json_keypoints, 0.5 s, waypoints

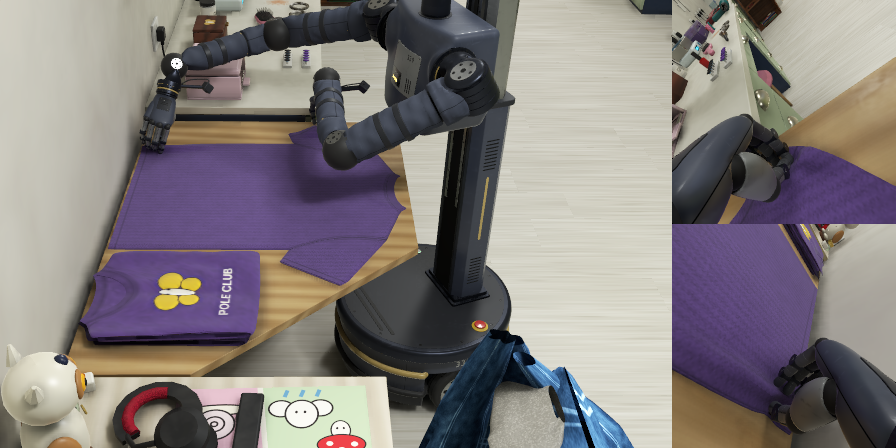R 686 -327 737, 28 -5 -96, 37 93 7, 16, tips 14 29 125, 21 61 127, 4 58 126, -12 61 122, -28 64 109. L 208 -267 734, 0 0 -100, 34 94 0, 0, tips 16 -52 117, 21 -58 123, 4 -56 122, -12 -59 122, -28 -61 109. Base. Camera 1021 1667 1859, -33 -75 -57, -92 39 2
{"right": {"points": [652.6, -321.4, 851.9, 679.5, -343.5, 735.6, 692.9, -310.3, 738.0], "thumb": [14.2, 28.6, 124.6], "index": [20.8, 60.9, 126.6], "middle": [4.1, 58.3, 125.8], "ring": [-12.4, 61.0, 121.8], "little": [-27.8, 64.4, 109.4]}, "left": {"points": [208.2, -266.6, 853.5, 211.5, -257.5, 733.5, 204.8, -276.3, 733.6], "thumb": [15.6, -51.7, 116.7], "index": [20.7, -57.8, 123.0], "middle": [4.1, -56.0, 122.0], "ring": [-12.3, -59.0, 121.7], "little": [-27.9, -61.2, 109.4]}, "base": [0.0, 0.0, 0.000]}

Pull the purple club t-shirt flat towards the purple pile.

{"right": {"points": [654.6, -316.0, 847.7, 684.5, -332.2, 732.1, 692.1, -313.2, 733.3], "thumb": [14.5, 39.4, 123.9], "index": [20.8, 47.1, 124.5], "middle": [4.1, 46.9, 125.1], "ring": [-12.4, 49.6, 122.0], "little": [-28.0, 52.6, 109.5]}, "left": {"points": [209.8, -263.8, 852.3, 213.2, -254.3, 732.3, 206.4, -273.2, 732.3], "thumb": [18.5, -67.9, 109.2], "index": [20.3, -41.5, 118.5], "middle": [4.9, -49.2, 121.5], "ring": [-12.3, -55.0, 121.7], "little": [-27.9, -55.9, 109.4]}}
